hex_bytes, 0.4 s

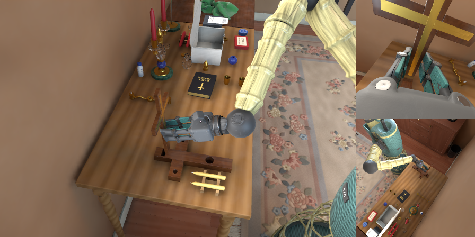R -32 657 571, -92 34 19, 20 0 98, 29. Camera 818, 0 73 69, 100 1 0

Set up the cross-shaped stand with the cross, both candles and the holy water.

7F37FC8568008D1800DE7
